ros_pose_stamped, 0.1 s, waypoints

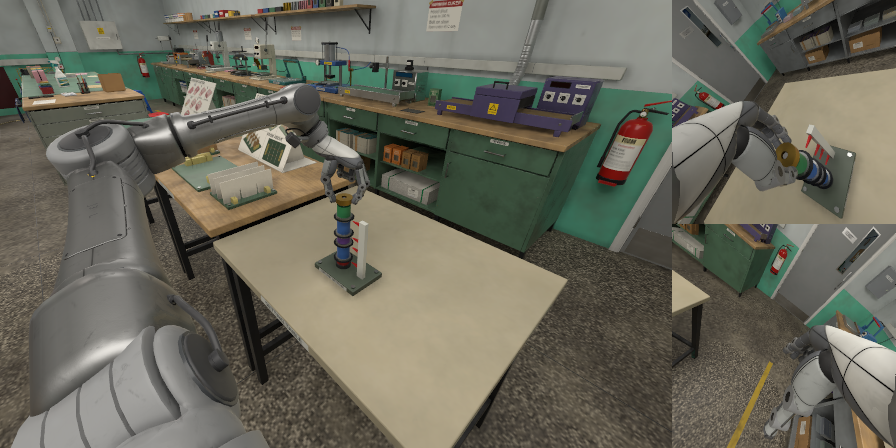R 577 -310 1108, 0 0 -100, 100 0 0, 104, tips 9 -10 133, 25 112 135, 7 113 135, -11 113 131. L 554 544 984, 1 0 -100, -78 63 -1, 35, tips 14 -25 134, 26 -76 135, 7 -76 135, -11 -45 61. Base. Head 49 32. Camera 112 69 1310, 56 64 -53, 75 -66 0
right_pose: {position: {x: 0.5771, y: -0.3103, z: 1.1078}, orientation: {x: -0.707, y: -0.707, z: 0.000, w: 0.001}}
right_gripper: {position: 0.1037}
right_thumb: {thumb_x: 0.0088, thumb_y: -0.0100, thumb_z: 0.1331}
right_index: {index_x: 0.0249, index_y: 0.1122, index_z: 0.1349}
right_middle: {middle_x: 0.0065, middle_y: 0.1127, middle_z: 0.1353}
right_ring: {ring_x: -0.0114, ring_y: 0.1131, ring_z: 0.1313}
left_pose: {position: {x: 0.5536, y: 0.5439, z: 0.9835}, orientation: {x: -0.431, y: 0.903, z: 0.000, w: 0.006}}
left_gripper: {position: 0.0346}
left_thumb: {thumb_x: 0.0144, thumb_y: -0.0252, thumb_z: 0.1338}
left_index: {index_x: 0.0255, index_y: -0.0756, index_z: 0.1350}
left_middle: {middle_x: 0.0066, middle_y: -0.0763, middle_z: 0.1353}
left_ring: {ring_x: -0.0106, ring_y: -0.0451, ring_z: 0.0610}
base: {forward: 0.0000, left: 0.0000, turn_left: 0.000}
head: {pan: 0.852, tilt: 0.553}

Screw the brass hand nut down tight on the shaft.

right_pose: {position: {x: 0.5773, y: -0.3105, z: 1.1076}, orientation: {x: -0.707, y: -0.707, z: 0.000, w: 0.001}}
left_pose: {position: {x: 0.5547, y: 0.5435, z: 0.9831}, orientation: {x: -0.124, y: 0.992, z: -0.003, w: 0.002}}
left_gripper: {position: 0.0195}
left_thumb: {thumb_x: 0.0144, thumb_y: -0.0354, thumb_z: 0.1314}
left_index: {index_x: 0.0250, index_y: -0.0724, index_z: 0.1344}
left_middle: {middle_x: 0.0066, middle_y: -0.0710, middle_z: 0.1337}
left_ring: {ring_x: -0.0106, ring_y: -0.0469, ring_z: 0.0603}
base: {forward: 0.0000, left: 0.0001, turn_left: 0.001}
head: {pan: 0.849, tilt: 0.554}
